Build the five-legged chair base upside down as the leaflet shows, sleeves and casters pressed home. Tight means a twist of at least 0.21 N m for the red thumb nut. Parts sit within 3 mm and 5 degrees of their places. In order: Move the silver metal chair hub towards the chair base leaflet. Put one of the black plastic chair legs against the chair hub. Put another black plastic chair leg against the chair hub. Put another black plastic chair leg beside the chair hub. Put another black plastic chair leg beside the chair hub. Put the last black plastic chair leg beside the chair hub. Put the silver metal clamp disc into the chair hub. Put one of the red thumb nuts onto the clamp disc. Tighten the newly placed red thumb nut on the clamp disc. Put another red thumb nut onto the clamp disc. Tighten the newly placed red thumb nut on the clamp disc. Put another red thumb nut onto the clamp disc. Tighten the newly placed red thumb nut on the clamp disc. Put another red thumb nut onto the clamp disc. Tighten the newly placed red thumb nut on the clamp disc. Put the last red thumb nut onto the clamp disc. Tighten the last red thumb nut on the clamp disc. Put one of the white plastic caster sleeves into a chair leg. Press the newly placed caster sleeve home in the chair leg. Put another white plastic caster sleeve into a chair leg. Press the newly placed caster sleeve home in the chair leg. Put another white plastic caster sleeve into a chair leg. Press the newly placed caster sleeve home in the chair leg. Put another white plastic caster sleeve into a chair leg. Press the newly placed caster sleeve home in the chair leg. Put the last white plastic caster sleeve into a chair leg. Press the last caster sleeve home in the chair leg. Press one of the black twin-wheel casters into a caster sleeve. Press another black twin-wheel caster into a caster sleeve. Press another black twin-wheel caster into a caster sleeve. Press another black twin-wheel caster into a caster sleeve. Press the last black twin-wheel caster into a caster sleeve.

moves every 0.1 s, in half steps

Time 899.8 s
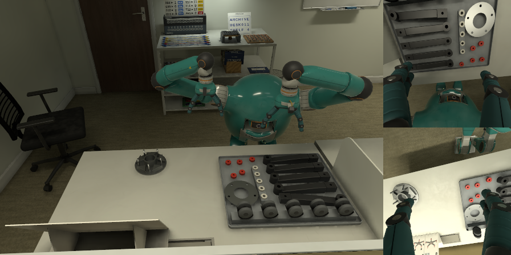C534 R512653504500600500599500485126t500425646i512574647m488574647e459631542 L588652470501600500401501514126t500575645i512426647m488426647e658617479

hold
R500496500 L500496500
R501484502e502484504 L501484502e494504489
R501470502e501468506 L499468503e490502482
R501458502e503458505 L501458502e488490486
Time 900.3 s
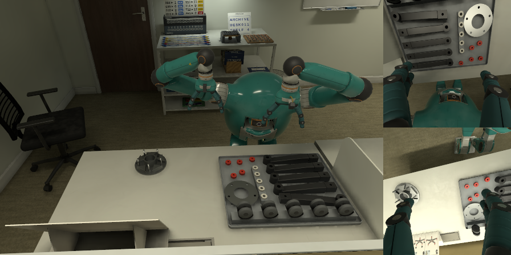C534 R512648504500600500599500485126t500425646i512574647m488574647e459627543 L588647470500600500401500514126t500575645i512426647m488426647e657617477

R500450500498500501500e504458503 L501450502e487482493
R500454500e503462501 L500454500e489478497
R500460500e502462504 L499460498498500501500e492476498
R500462500e502462504 L500462500e495474498
R500460500e502462504 L501462502e493472499
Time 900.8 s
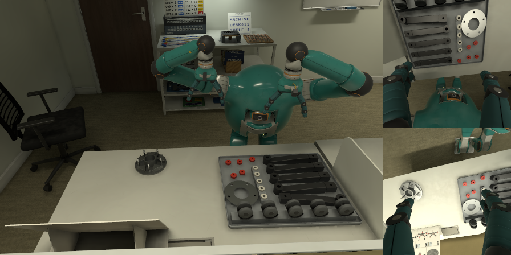C534 R512636504499600500599501485126t500425646i512574647m488574647e460616543 L588635470500600500401500514126t500575645i512426647m488426647e655611476

R500460500e503460505 L500462500e494470501
R500464500e501462506 L500464500e495470503
R500466500e500466504 L500466500e495468503
R500464500e501464502 L500462500e496464505
R500460500e501462502 L499460498e497460506
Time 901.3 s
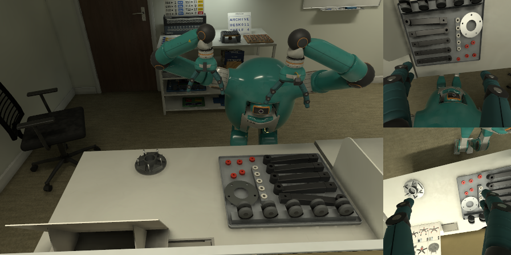C534 R512625504499600500599501485126t500425646i512574647m488574647e461605544 L588624470500600500401500514126t500575645i512426647m488426647e654602477

R500462500e502460504 L499462498e499460507
R499470498e500464504 L499472498502500499500e500466504
R500486496502500499500e498474505 L499488498e501478502
L501500497
hold
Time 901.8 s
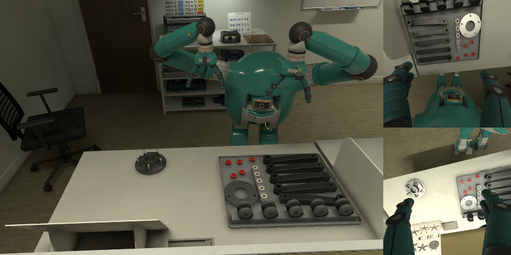C534 R512621504500600501599500485126t500425646i512574647m488574647e461597545 L588620469501600501401500514126t500575645i512426647m488426647e654595478

L500498500
hold
hold
R480518497t500507500i500493500m500493500 Lt500492500i500508500m500508500
R459540492500502500500t500512500i500488500m500488500 Lt500488500i500512500m500512500
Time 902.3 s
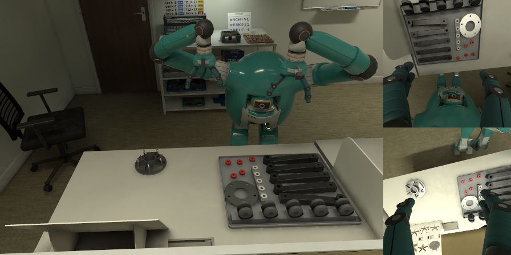C534 R509623503500600501599500485123t500429646i512569647m488569647e460598546 L588620469500600500401500514123t500571646i512431647m488431647e654595478

R441560489500504500500t500511500i500489500m500489500 Lt500489500i500511500m500511500
R432570487500504500500t500509499i500490499m500490499 Lt500491500i500511500m500511500
R426574486500504500500t500507500i500489500m500489500 Lt500493500i500511500m500511500
R425576484498506501500t500506500i500489500m500489500 Lt500494500i500511500m500511500
R425576484t500506500i500488500m500488500 Lt500494500i500511500m500511500
